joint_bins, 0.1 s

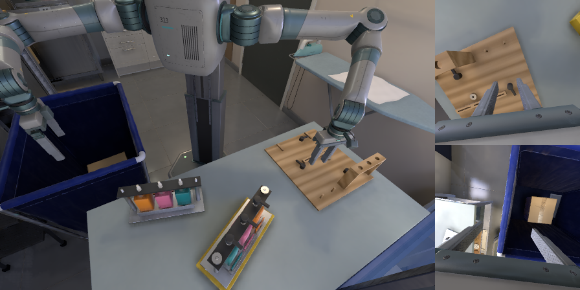R joints 84 57 -92 108 -95 84 -84, 565 -339 230, 0 0 -100, -70 -71 0, 128. L joints 82 111 -114 116 78 -61 38, 239 643 128, 0 -1 -100, 51 -86 1, 49. Torso joints 860. Base. Camera 865 381 789, -64 -20 -74, -30 95 1

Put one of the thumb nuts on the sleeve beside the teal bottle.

128 128 128 128 128 128 128 255 128 132 121 121 129 136 128 97 128 128 128 128
